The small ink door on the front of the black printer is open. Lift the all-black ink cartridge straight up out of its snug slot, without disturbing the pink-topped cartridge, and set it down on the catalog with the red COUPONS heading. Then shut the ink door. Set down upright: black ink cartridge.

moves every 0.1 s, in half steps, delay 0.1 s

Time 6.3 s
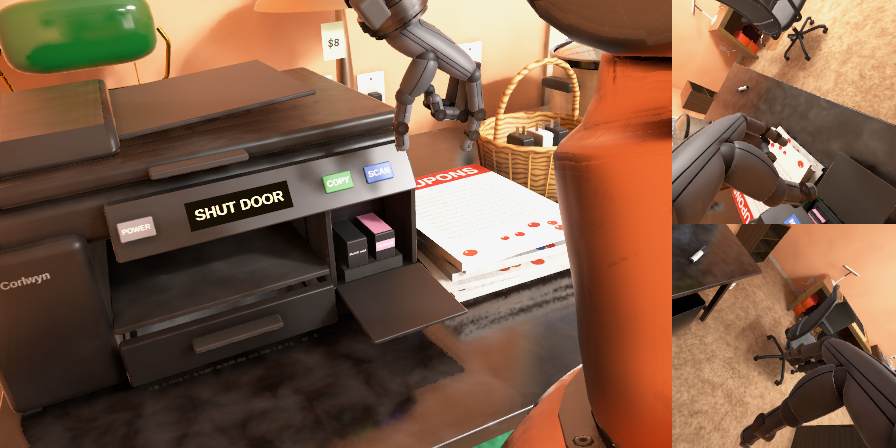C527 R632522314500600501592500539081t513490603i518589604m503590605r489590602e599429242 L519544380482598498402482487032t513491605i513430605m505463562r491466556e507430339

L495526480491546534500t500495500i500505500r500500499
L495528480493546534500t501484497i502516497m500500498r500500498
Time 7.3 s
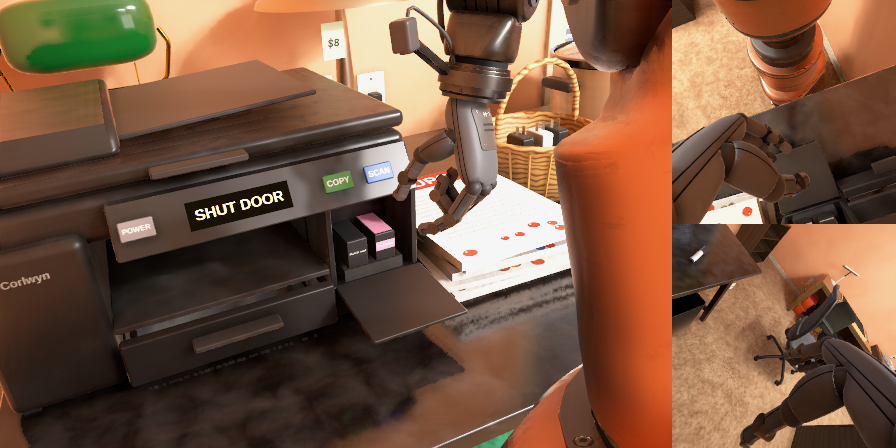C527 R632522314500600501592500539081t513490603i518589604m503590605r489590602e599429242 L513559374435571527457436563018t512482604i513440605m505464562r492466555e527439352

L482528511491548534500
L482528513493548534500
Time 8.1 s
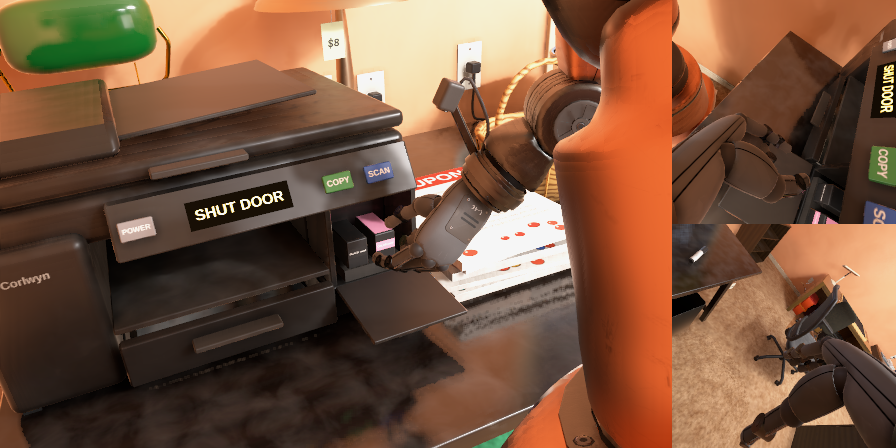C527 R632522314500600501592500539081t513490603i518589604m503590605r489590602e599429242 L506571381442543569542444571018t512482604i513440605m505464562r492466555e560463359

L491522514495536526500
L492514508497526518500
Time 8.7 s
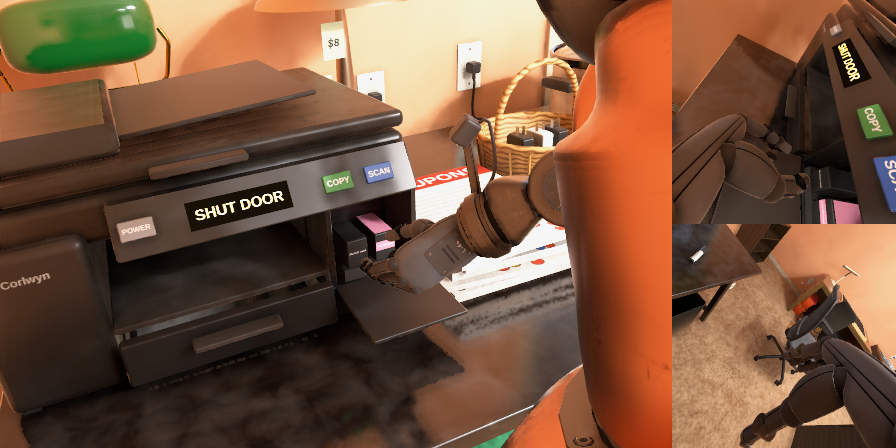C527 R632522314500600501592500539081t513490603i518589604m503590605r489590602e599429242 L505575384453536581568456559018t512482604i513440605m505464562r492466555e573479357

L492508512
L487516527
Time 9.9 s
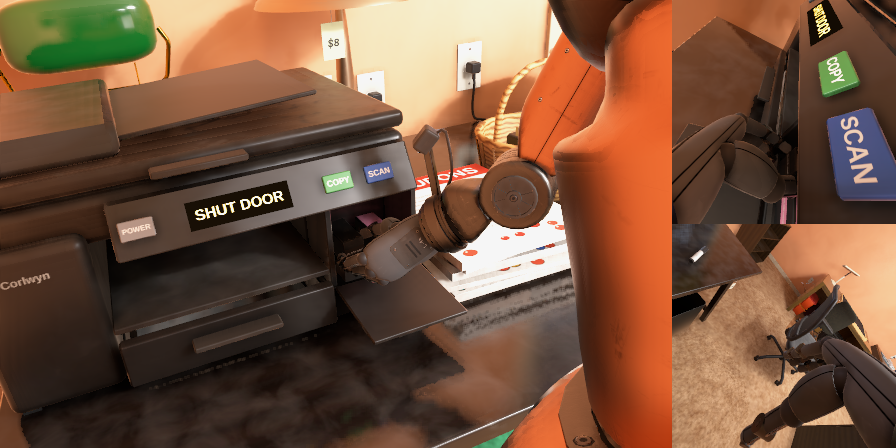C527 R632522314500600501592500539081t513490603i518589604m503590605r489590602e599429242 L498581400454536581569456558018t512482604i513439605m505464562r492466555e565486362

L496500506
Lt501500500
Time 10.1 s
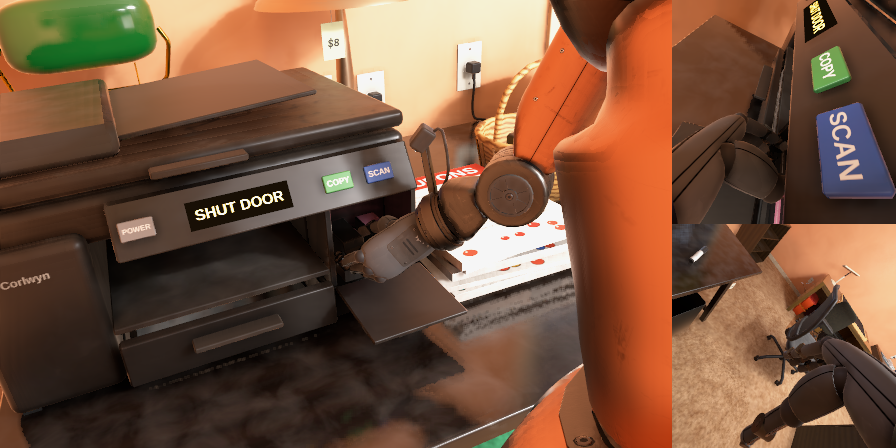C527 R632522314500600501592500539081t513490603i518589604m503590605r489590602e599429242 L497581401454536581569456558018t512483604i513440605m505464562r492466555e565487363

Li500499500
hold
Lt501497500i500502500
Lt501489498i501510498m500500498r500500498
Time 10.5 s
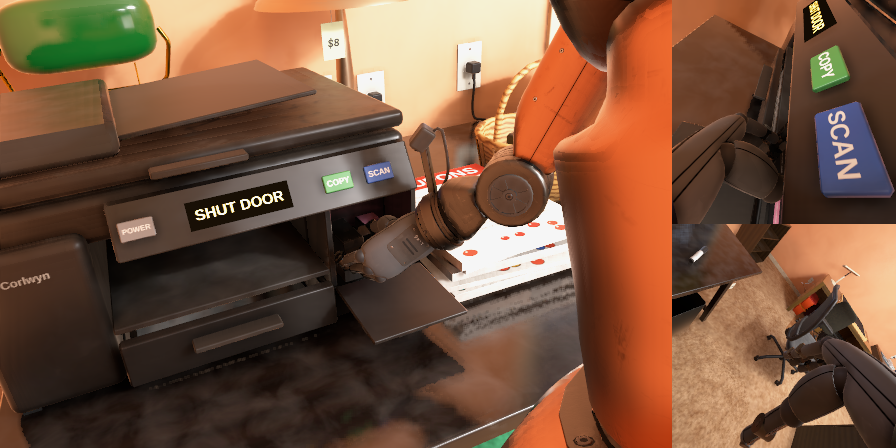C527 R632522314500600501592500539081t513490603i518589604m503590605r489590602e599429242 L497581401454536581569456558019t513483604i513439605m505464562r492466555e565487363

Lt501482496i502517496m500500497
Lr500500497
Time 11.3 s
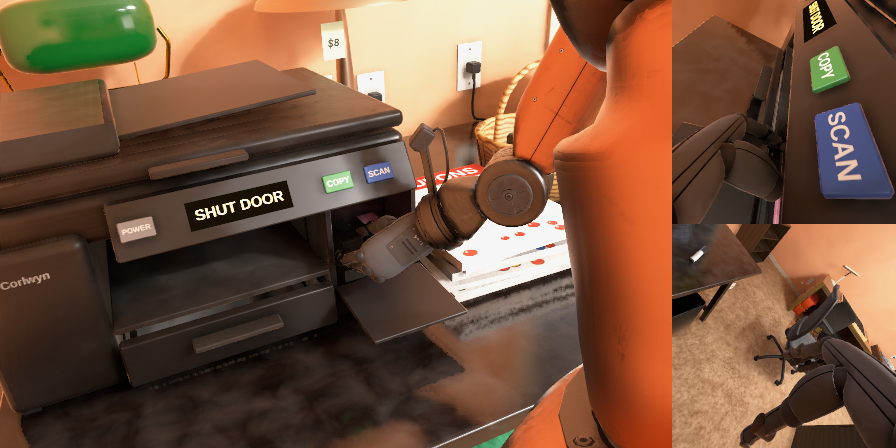C527 R632522314500600501592500539081t513490603i518589604m503590605r489590602e599429242 L497581401454536581569456558016t513480604i513441605m505463556r492466550e565487363

L498486500i500508498m500500498r500499498
L500476500
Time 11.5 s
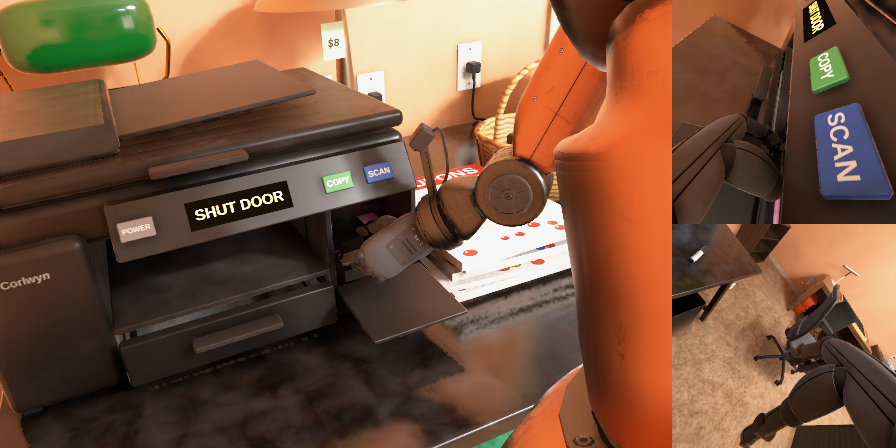C527 R632522314500600501592500539081t513490603i518589604m503590605r489590602e599429242 L497581401454536581569456558016t513480604i513441605m505463554r492466549e565487363

L502472494
L507474484m500499499r500499499
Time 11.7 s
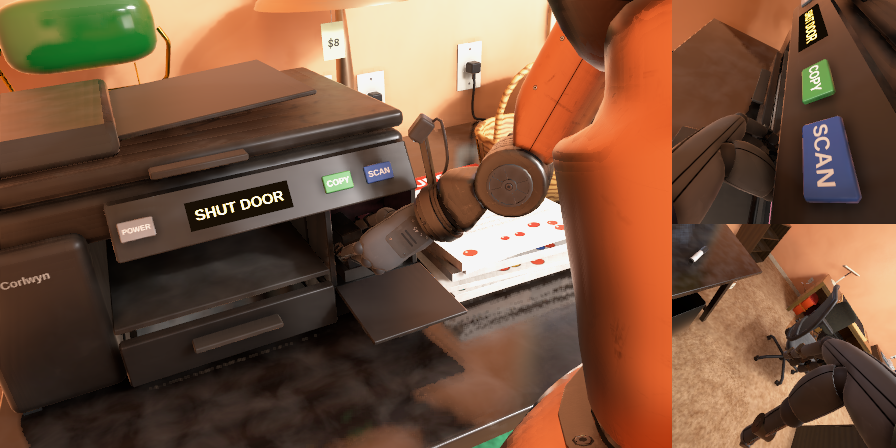C527 R632522314500600501592500539081t513490603i518589604m503590605r489590602e599429242 L497578401454536581569456558016t512480604i513441605m505463554r492465548e565484363

L515478465t501491498i501509498r500499499
L522484447t501489498i502511498r500499499
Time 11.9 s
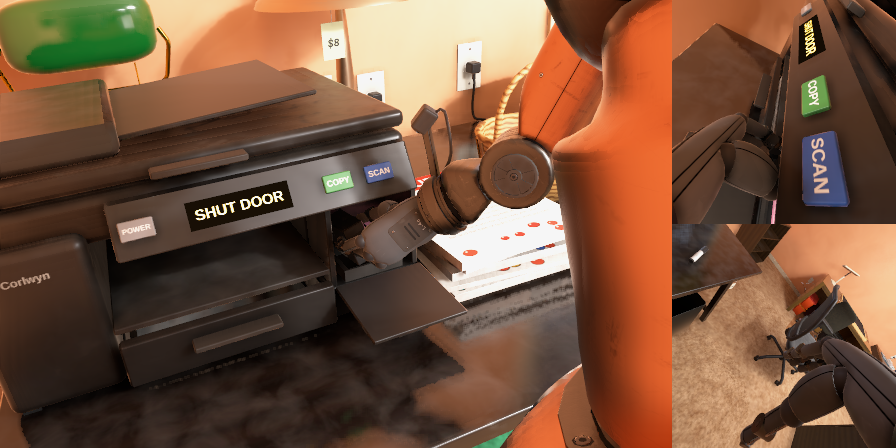C527 R632522314500600501592500539081t513490603i518589604m503590605r489590602e599429242 L498575398454536581569456558015t513480604i512442605m505463553r492464548e565481362

L527486433t501487497i502513497
L533486427t500491498i501508498
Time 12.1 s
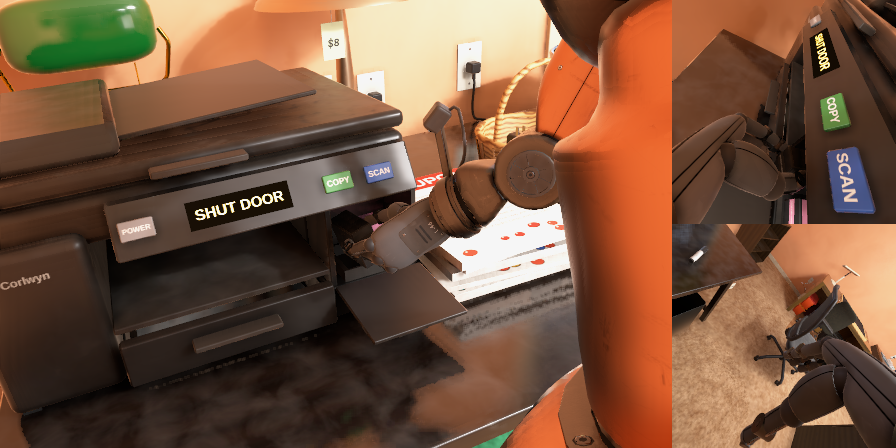C527 R632522314500600500592500539081t513490603i518589604m503590605r489590602e599429242 L501574392454536581569456558014t513479604i513442605m505463553r492464547e568479360

L541486428500500502500
L552486440500500504500
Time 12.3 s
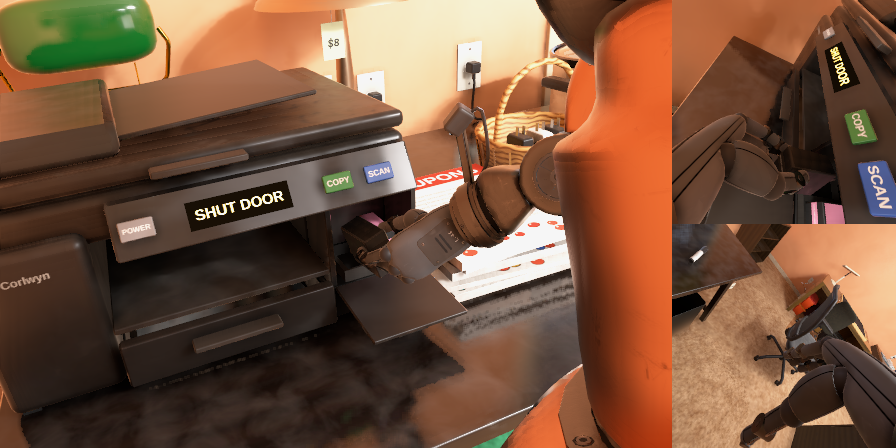C527 R632522314500600500592500539081t513490603i518589604m503590605r489590602e599429242 L504572384454536581569456558015t513479604i513442605m505462553r492464547e572477357

L571488477498498510500
L587490515497498514500
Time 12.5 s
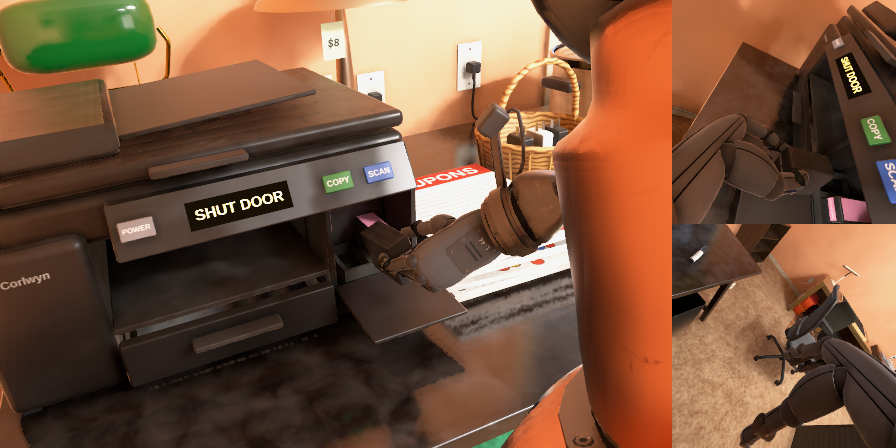C527 R632522314500600501592500539081t513490603i518589604m503590605r489590602e599429242 L511571378454535582570458558015t513479604i512442605m505462553r492464547e576475353

L593492534497500516500
L592492540497500516500
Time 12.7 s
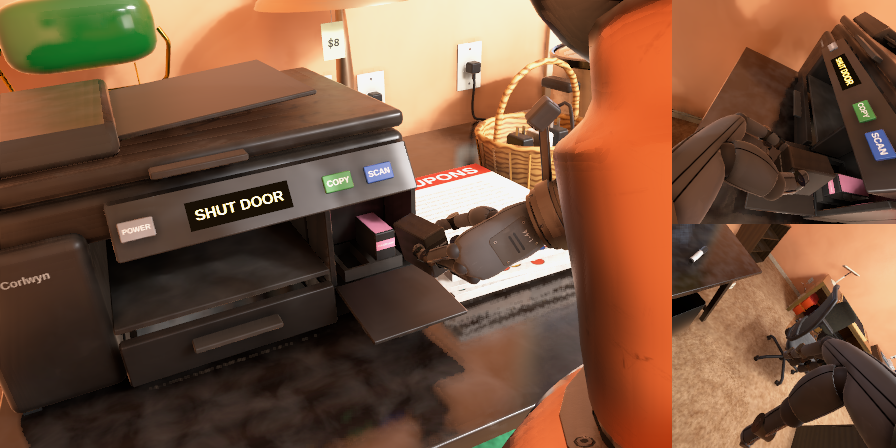C527 R632522314500600501592500539081t513490603i518589604m503590605r489590602e599429242 L521570381451533581572463559015t513479604i512442605m505462553r492464547e579474350

L590492545497500516500
L584494551497500514500
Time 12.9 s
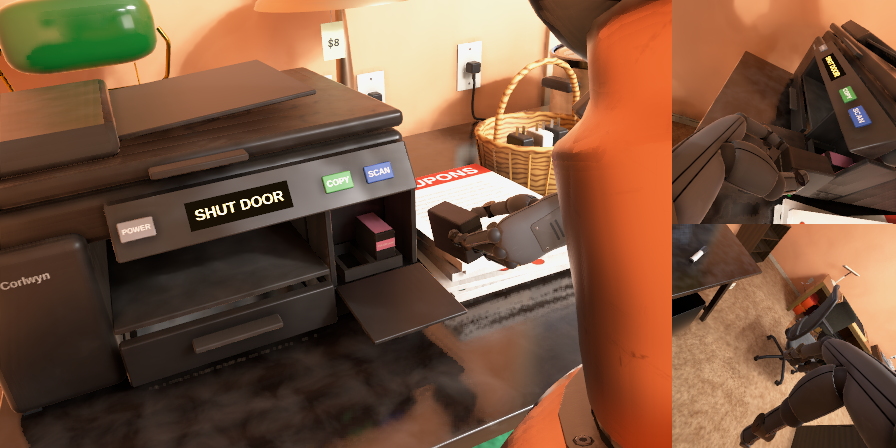C527 R632522314500600501592500539081t513490603i518589604m503590605r489590602e599429242 L531569386449531580574468559015t513479604i512442605m505462553r492464547e580474349

L571496563498500512500
L555498572498500510500
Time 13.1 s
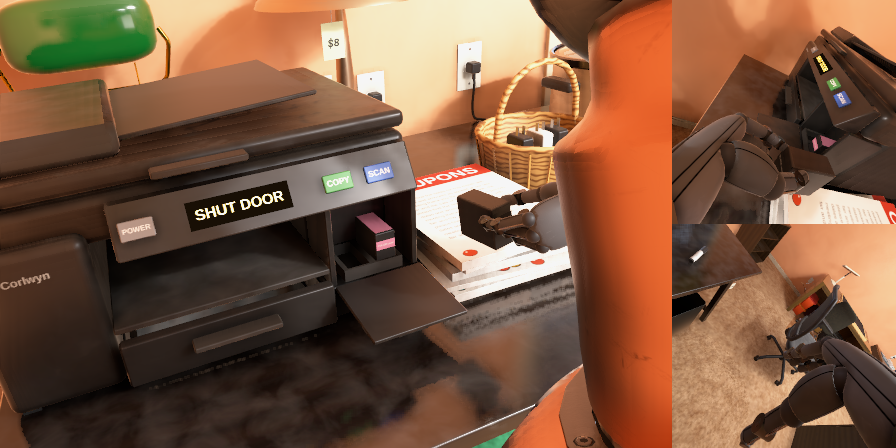C527 R632522314500600501592500539081t513490603i518589604m503590605r489590602e599429242 L540568391448530580575473560015t513479604i512442605m505462553r492464547e581477349

L535502579500500508500
L515504583
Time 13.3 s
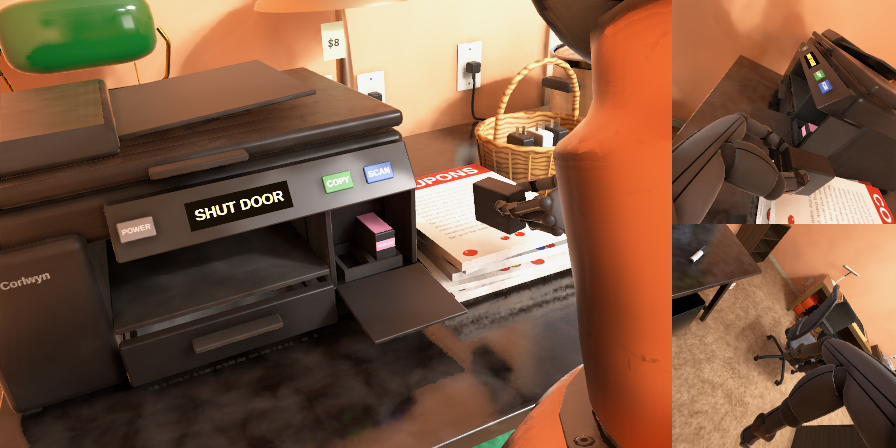C527 R632522314500600501592500539081t513490603i518589604m503590605r489590602e599429242 L545568400446528579576476560014t513479604i512442605m505462553r492464547e581481351

L501504588500502502500t500489498i502511498
L491506584t500487497i502513497
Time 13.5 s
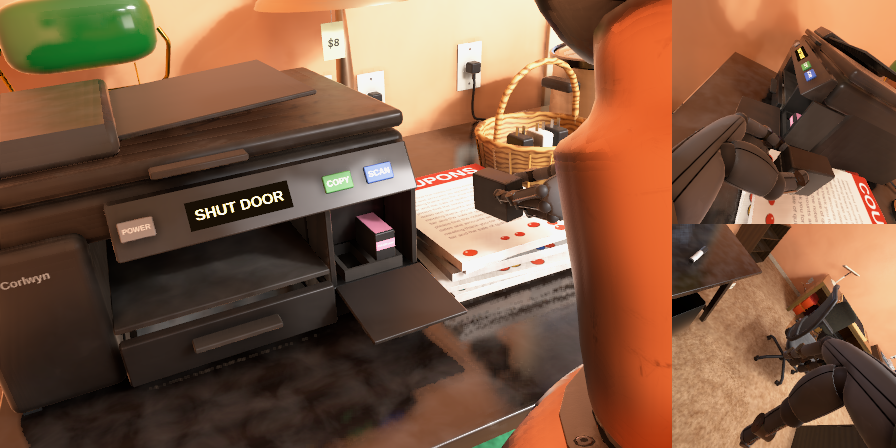C527 R632522314500600501592500539081t513490603i518589604m503590605r489590602e599429242 L546569409446527579576476560014t513479604i512442605m505462553r492464547e579486353

L489512576t500485496i502515496
L492518564t501484495i502516495
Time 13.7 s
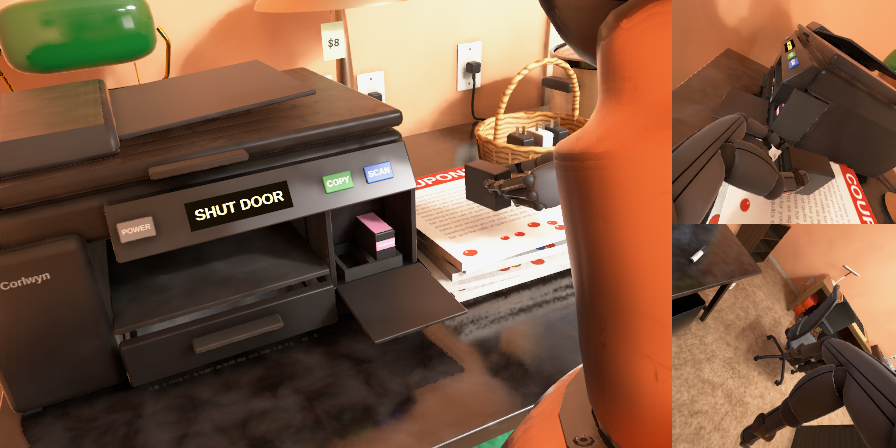C527 R632522314500600501592500539081t513490603i518589604m503590605r489590602e599429242 L545570418446527579576477560014t512479605i513442605m505462553r492464547e576491356

L495526538t502482494i503518494
L499528514t501481494i503519494
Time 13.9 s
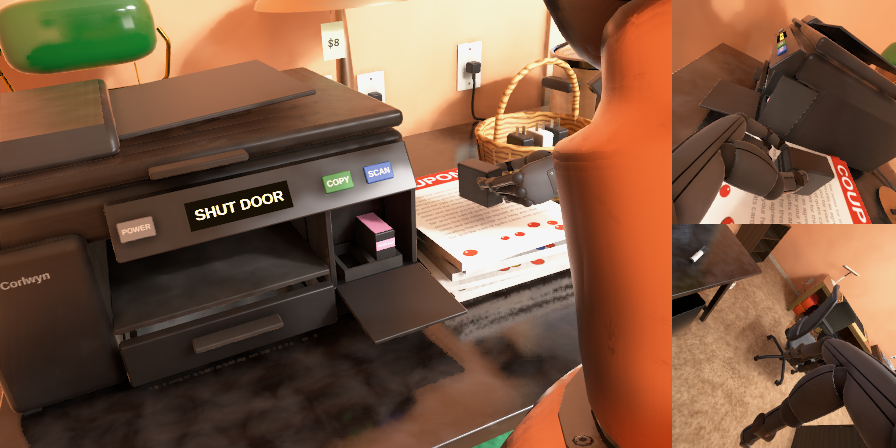C527 R632522314500600501592500539081t513490603i518589604m503590605r489590602e599429242 L545572424446527579576477560014t512479604i512442605m505462553r492464547e573497358

L500516502t501484495i502516495
L500504498t500490498i501510498
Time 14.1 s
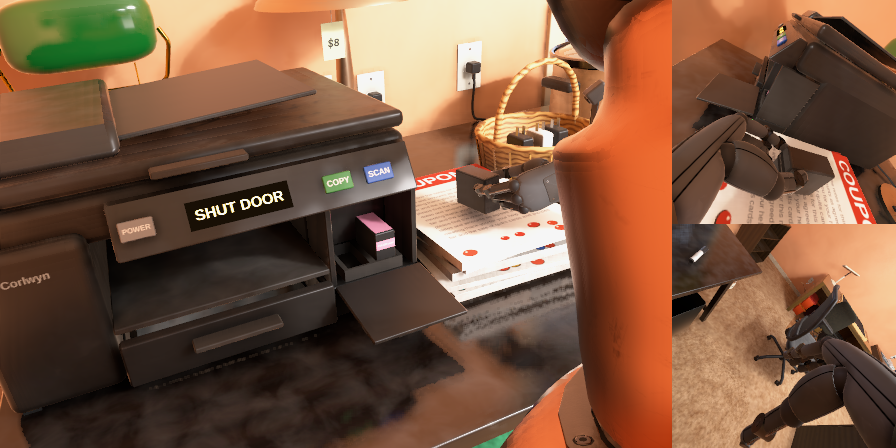C527 R632522314500600501592500539081t513490603i518589604m503590605r489590602e599429242 L545575425446527580577477560013t512479604i513443605m505462553r492464547e572502358

Lt501492498i502508498
hold
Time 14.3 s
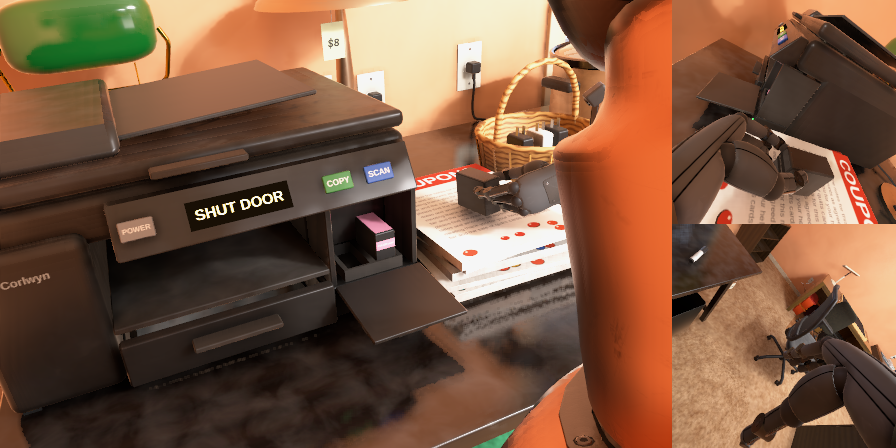C527 R632522314500600501592500539081t513490603i518589604m503590605r489590602e599429242 L544575425446527580577477560014t512479604i512442605m505462553r492464547e572503358

L500500500
L500504500
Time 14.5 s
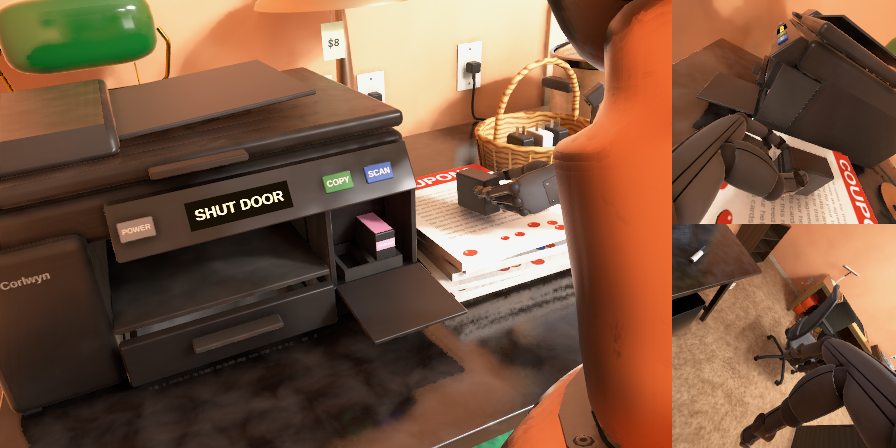C527 R632522314500600501592500539081t513490603i518589604m503590605r489590602e599429242 L545575425446527580577477560014t512479604i513442605m505462553r492464547e572503358

L500508500
L500510500
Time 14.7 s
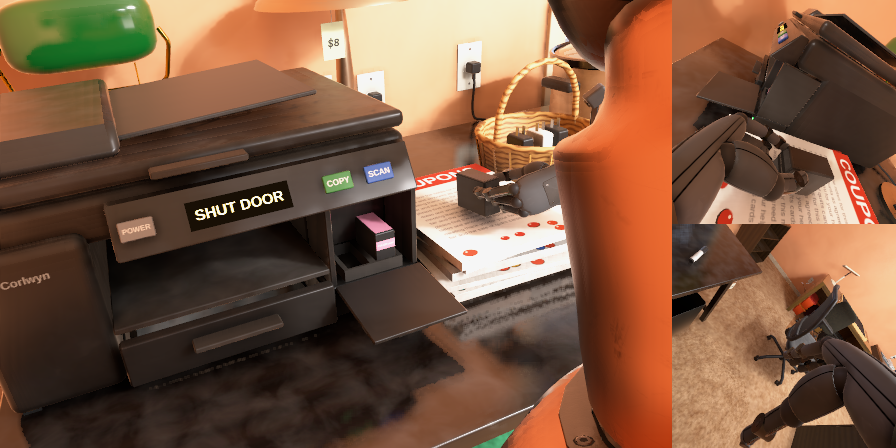C527 R632522314500600501592500539081t513490603i518589604m503590605r489590602e599429242 L545576425446527580577477560014t512479604i513442605m505462553r492464547e572503358

L500510500
L498510498
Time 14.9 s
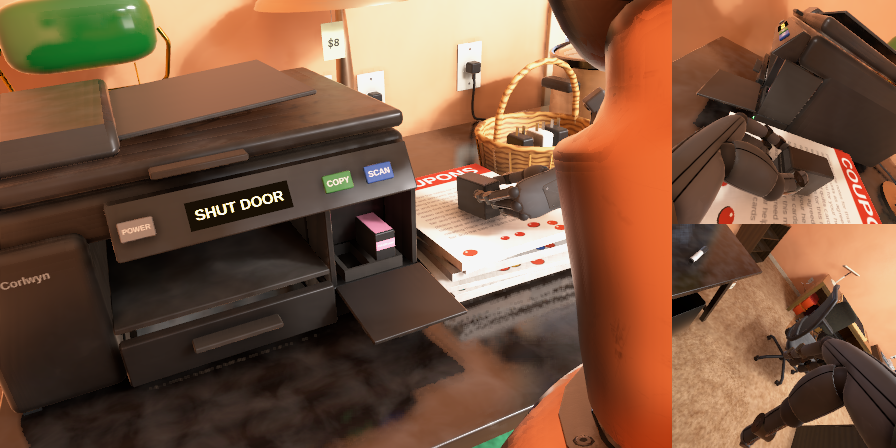C527 R632522314500600501592500539081t513490603i518589604m503590605r489590602e599429242 L545577425446527580577477560014t512479604i513442605m505462553r492464547e571504358

L498512498
L500512500
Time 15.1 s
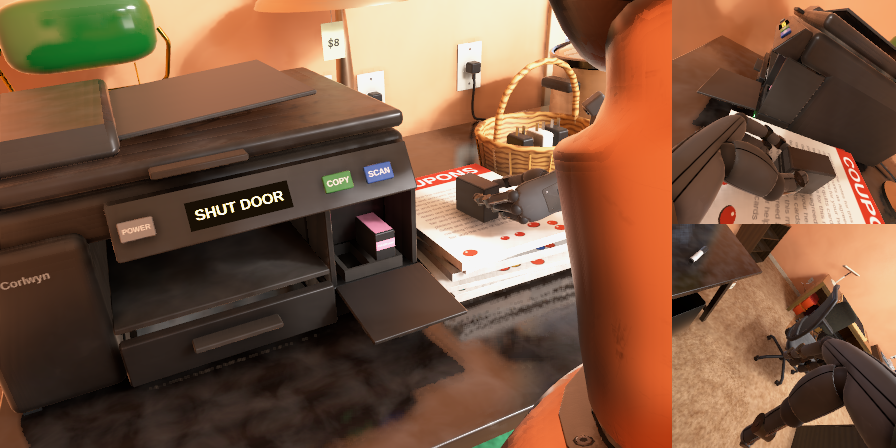C527 R632522314500600501592500539081t513490603i518589604m503590605r489590602e599429242 L545579425446527580577477560014t512479604i513442605m505462553r492464547e571506358

L500498500t500490498
Lt500488497i500509498
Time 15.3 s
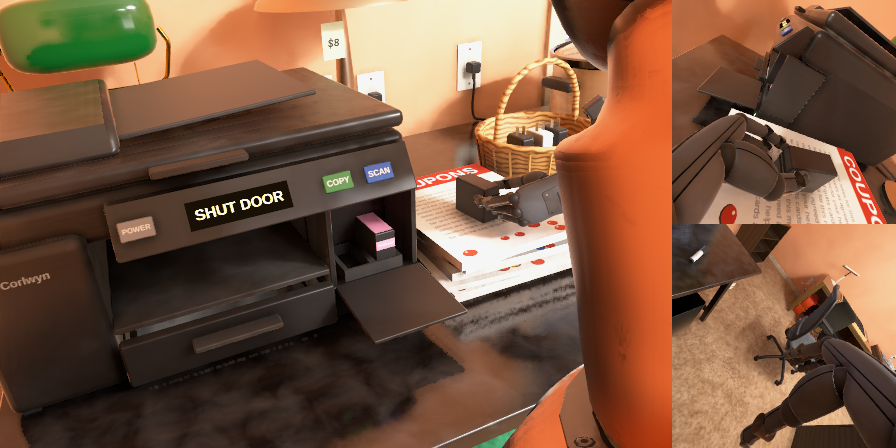C527 R632522313500600501592500539081t513490603i518589604m503590605r489590602e599429242 L545579425446527580577477560015t513480604i514443605m505462553r492464547e571507358

hold
Lt501489498
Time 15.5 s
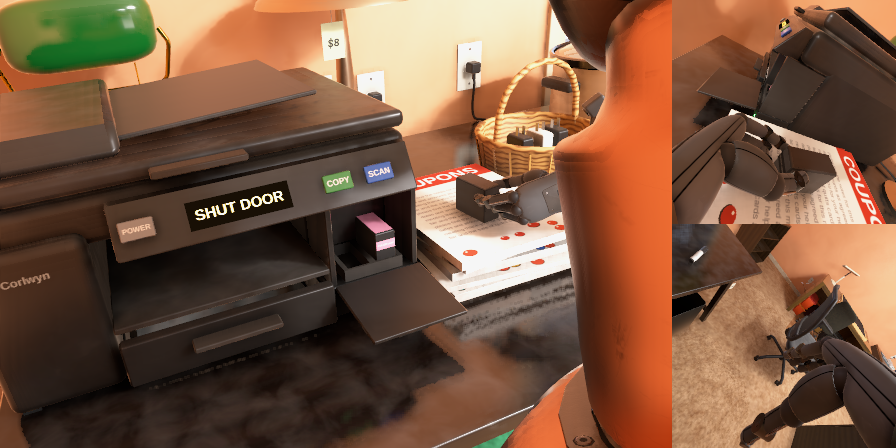C527 R632522314500600501592500539081t513490603i518589604m503590605r489590602e599429242 L545579425446527580577477560014t512479604i513442605m505462553r492464547e571506358

Li501510498
hold
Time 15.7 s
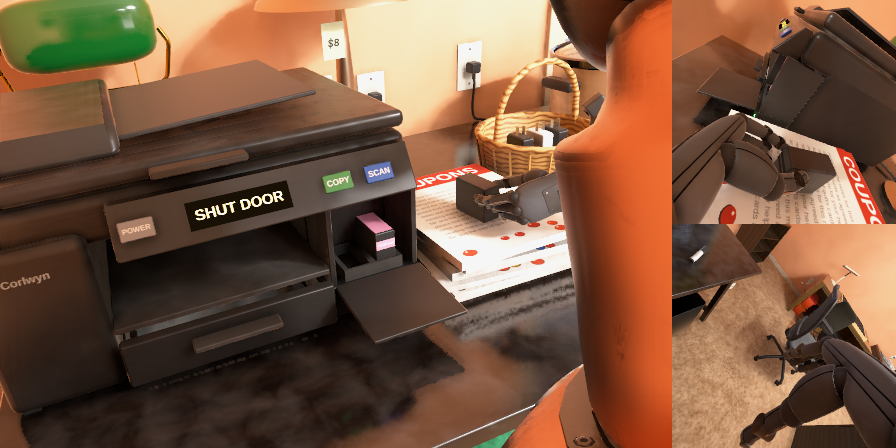C527 R632522314500600501592500539081t513490603i518589604m503590605r489590602e599429242 L545578425446527580577477560014t512479604i513442605m505462553r492464547e571506358

Lt501493499i501507499
L500498500t500498500i500502500
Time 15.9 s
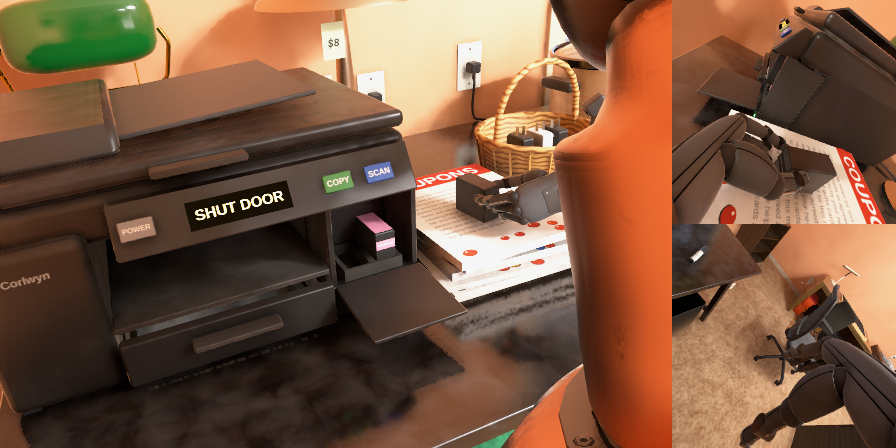C527 R632522314500600501592500539081t513490603i518589604m503590605r489590602e599429242 L545579425446527580577477560014t512479604i513442605m505462553r492464547e571506358

Lt500501500i500499500
Lt500503500i500497500
Lt500506500i500495500
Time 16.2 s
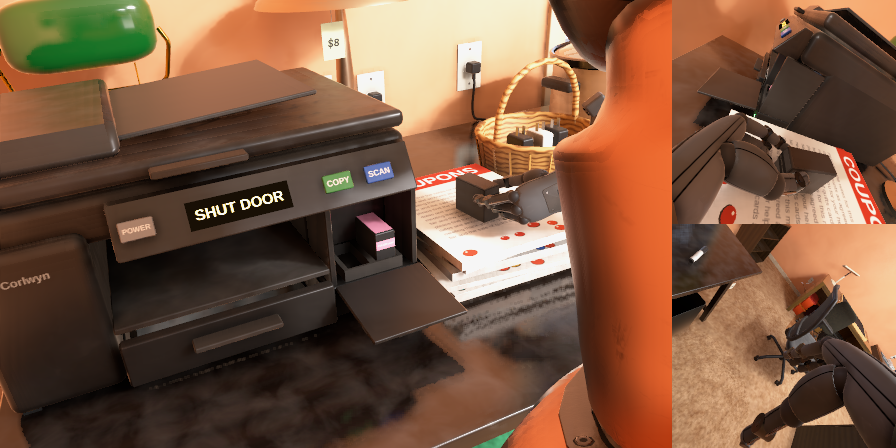C527 R632522314500600501592500539081t513490603i518589604m503590605r489590602e599429242 L545578425446527580577477560017t512481605i513441605m505462553r492464547e571506358

Lt500519500i500481500m500501504r500501504
Lt500516500i499484500m500500505r500502505
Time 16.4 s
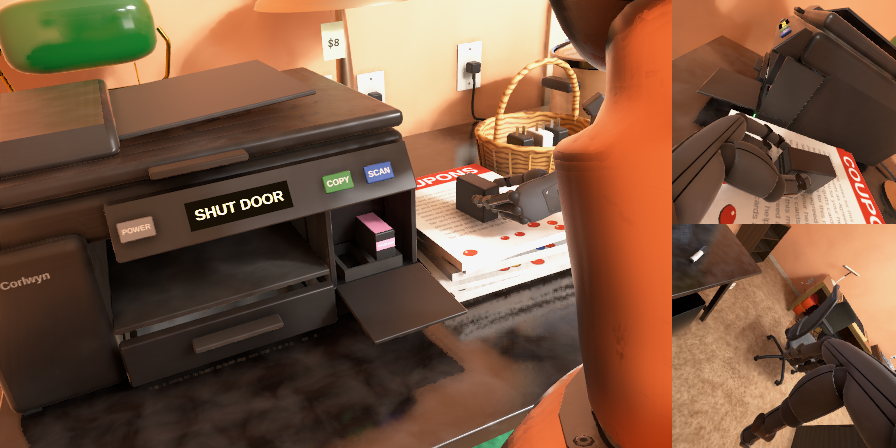C527 R632522314500600501592500539081t513490603i518589604m503590605r489590602e599429242 L545578425446527580577477560022t512485605i513437606m505463553r492464547e571506358

Lm500500505r500502506
Lm500500505r500501504
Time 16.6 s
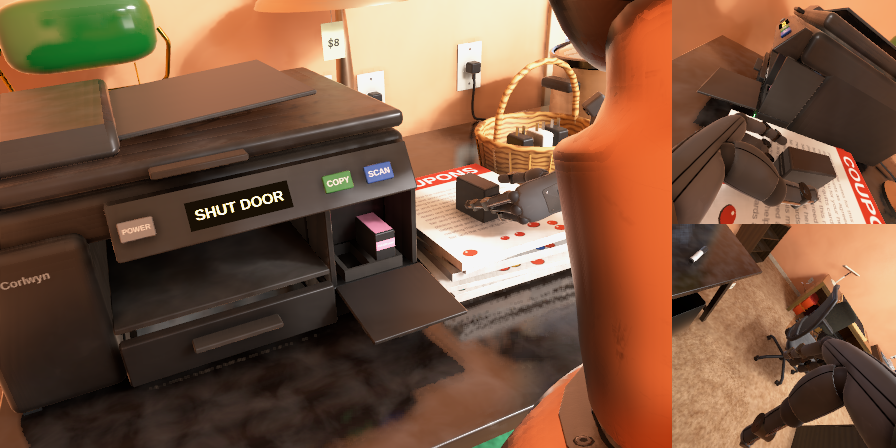C527 R632522314500600501592500539081t513490603i518589604m503590605r489590602e599429242 L545578425446527580577477560041t512497605i512424606m505463557r492465551e571506358

Li500499500m500501504r500500503
Lm500500503r500500502
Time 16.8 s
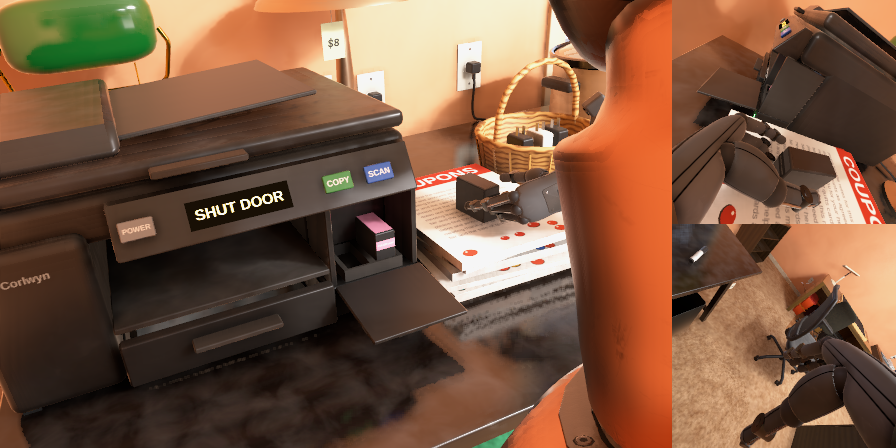C527 R632522314500600501592500539081t513490603i518589604m503590605r489590602e599429242 L545578425446527580577477560043t512499605i512423605m505463560r492466554e571506358

L500498498
L502496492
L509490474
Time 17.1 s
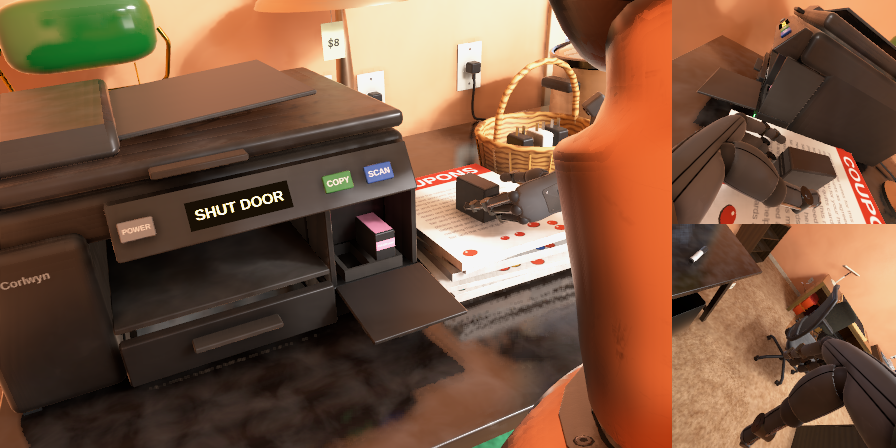C527 R632522314500600501592500539081t513490603i518589604m503590605r489590602e599429242 L545578425446527580577477560044t512499605i512423605m505463562r492466555e571506358

L516486451
L515486427494504500500
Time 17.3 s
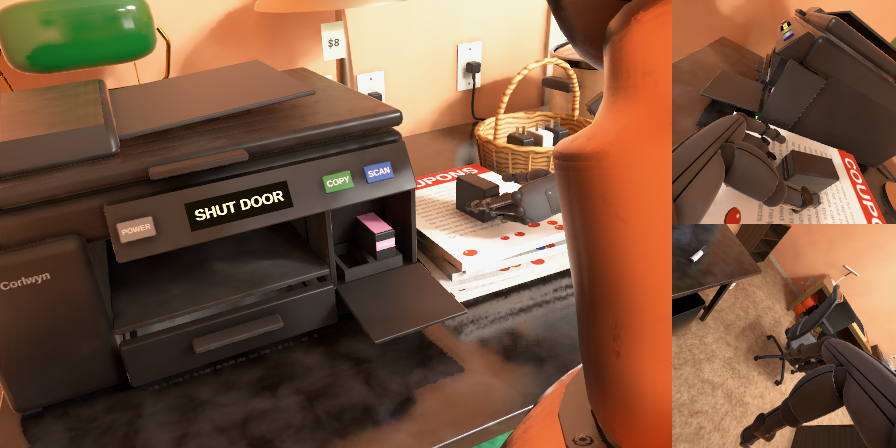C527 R632522314500600500592500539081t513490603i518589604m503590605r489590602e599429242 L545578423446527580577477560044t512499605i512423605m505463562r492466555e573503357

L506492408488508500500
L492500398484510501500
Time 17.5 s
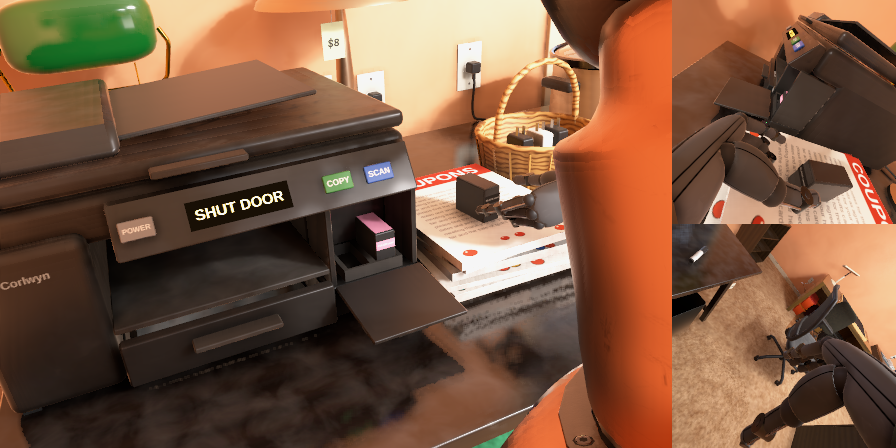C527 R632522314500600500592500539081t513490603i518589604m503590605r489590602e599429242 L547576415447528580578478559044t512499605i512423605m505463562r492466555e577497355

L482506397482512501500
L476510395478514501500
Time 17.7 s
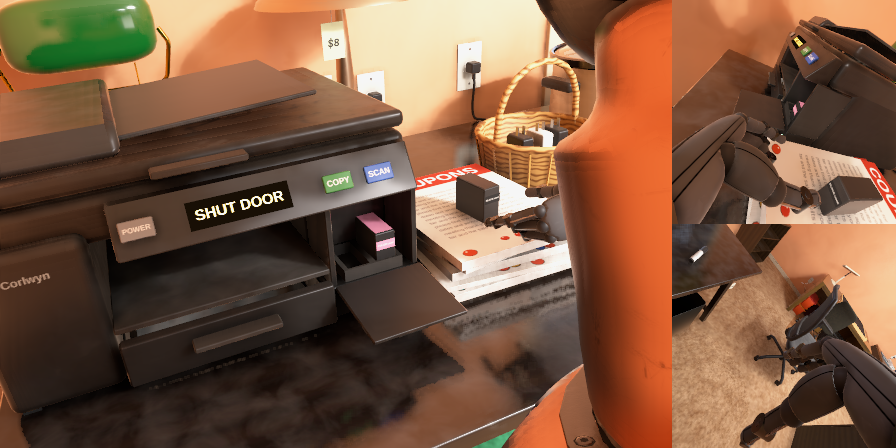C527 R632522314500600501592500539081t513490603i518589604m503590605r489590602e599429242 L547576404451533581580481557044t512499605i512423605m505463562r492466555e580490352

L470516397478514501500
L460524405478514501500
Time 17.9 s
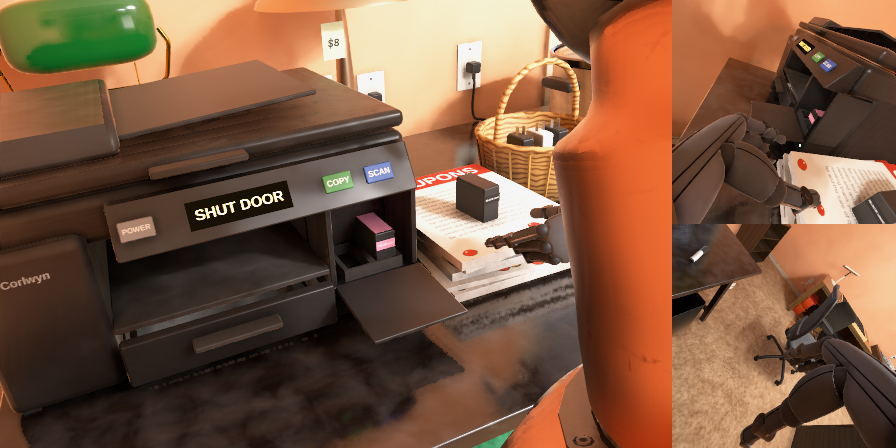C527 R632522314500600500592500539081t513490603i518589604m503590605r489590602e599429242 L544578393455539580583486553044t512499605i512423605m505463562r492466555e583486349

L451530418478514501500
L439540432480512499500
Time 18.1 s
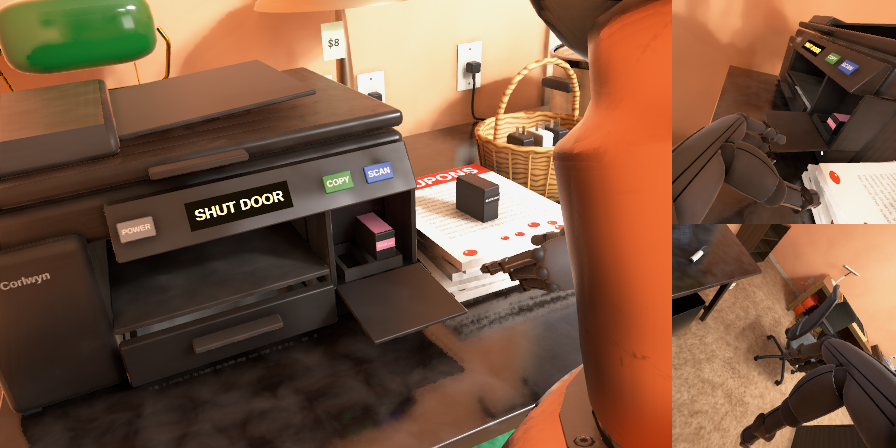C527 R632522314500600501592500539081t513490603i518589604m503590605r489590602e599429242 L540580382460546579586490549044t512499605i512423605m505463562r492466555e585485347

L432546445480512501500
L426550457482510501500
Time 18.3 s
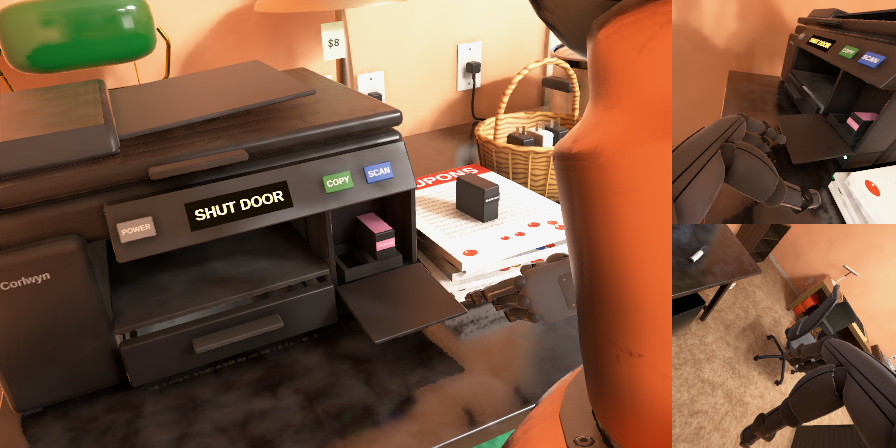C527 R632522314500600501592500539081t513490603i518589604m503590605r489590602e599429242 L534585374464552578589494545044t512499605i512423605m505463562r492466555e587487346

L429550469484510501500
L436542494488508500500
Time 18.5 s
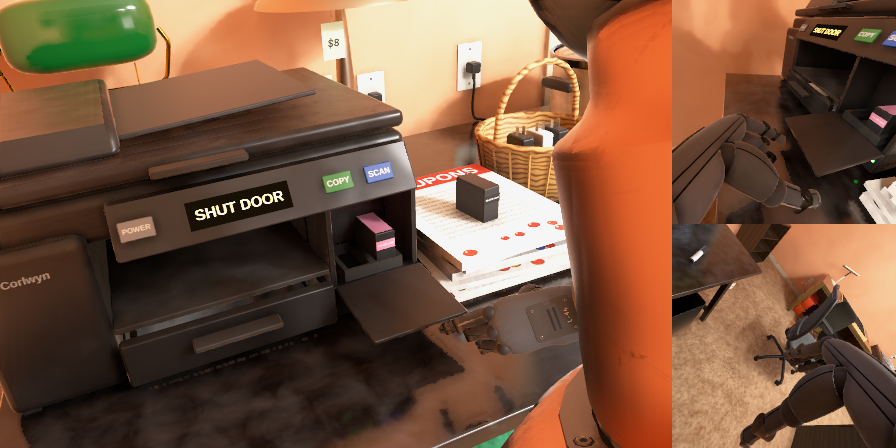C527 R632522314500600501592500539081t513490603i518589604m503590605r489590602e599429242 L526590369467557575591497542044t512499605i512423605m505463562r492466555e587493346

L449528520492504500500
L465510537496502500500
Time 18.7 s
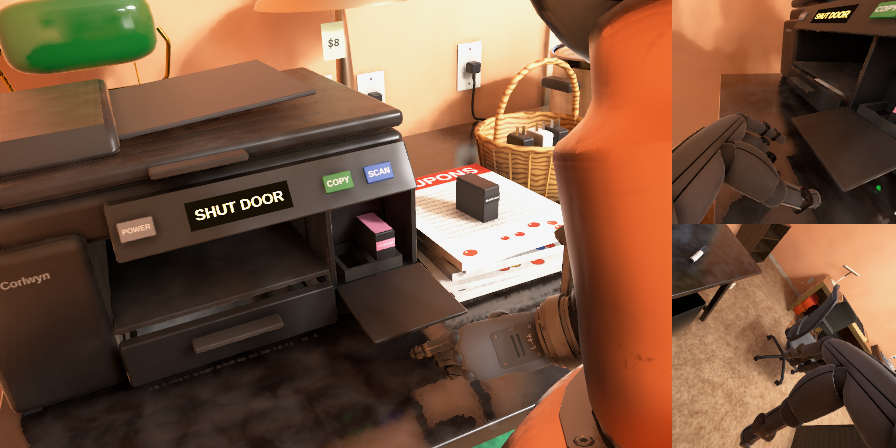C527 R632522314500600501592500539081t513490603i518589604m503590605r489590602e599429242 L519595368469560574592499539044t512499605i512423605m505463562r492466555e586500346

L477490539
L489466524
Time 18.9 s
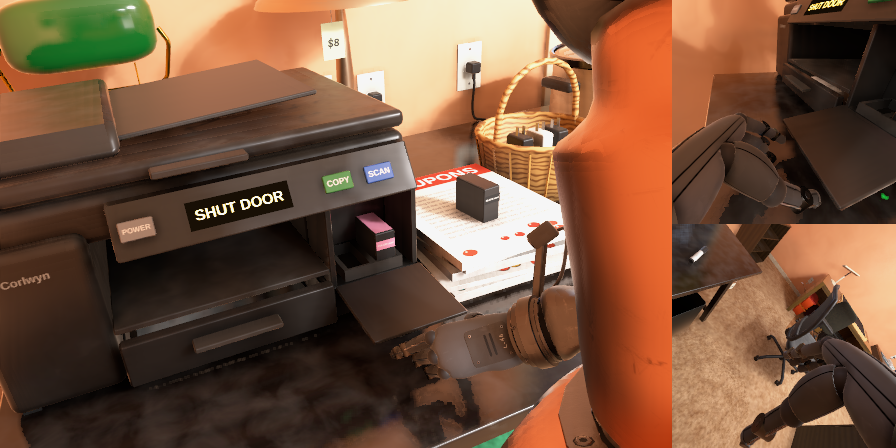C527 R632522314500600501592500539081t513490603i518589604m503590605r489590602e599429242 L515597372470561573592500538044t512499605i512423605m505463562r492466555e583501349

L494446512i501501500
L498438510t501494500i501506500m500500499r500500499
